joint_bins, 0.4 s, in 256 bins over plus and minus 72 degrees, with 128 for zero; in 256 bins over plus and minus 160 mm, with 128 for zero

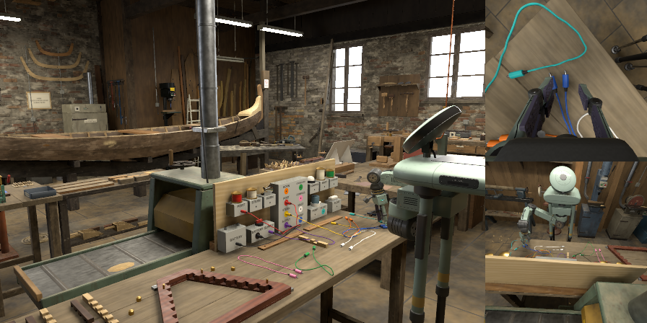R joints 107 106 -79 117 102 -103 143, 479 -338 57, -16 -17 -97, -74 67 0, 45. Torso joints 588. Base. Camera -392 1554 698, 71 -68 -16, -70 -72 -2

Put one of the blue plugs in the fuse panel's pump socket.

131 124 124 131 122 131 125 48 128 128 128 128
